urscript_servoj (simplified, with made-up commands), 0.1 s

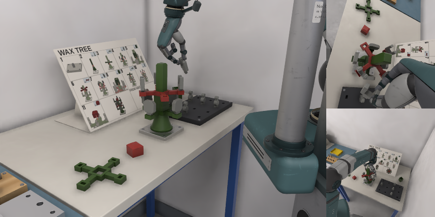R joints -46 19 94 59 -62, 419 335 1037, 26 -49 -83, -18 82 -54, 2, tips 15 34 124, 16 57 125, 6 44 67. Torso joints 580. Base. Camera -572 439 1220, 94 -5 -34, -5 -100 1
servoj([-0.7960, 0.3236, 1.6360, 1.0368, -1.0743])
rq_move(250)
set_thumb([0.015, 0.034, 0.124])
set_index([0.016, 0.057, 0.125])
set_middle([0.006, 0.044, 0.067])
set_torso([0.580])
set_base([0.000, 0.000, 0.0000])

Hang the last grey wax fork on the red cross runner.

servoj([-0.9117, 0.2931, 1.6127, 1.2181, -1.3573])
rq_move(255)
set_thumb([0.015, 0.038, 0.123])
set_index([0.017, 0.052, 0.124])
set_base([0.000, 0.000, 0.0001])
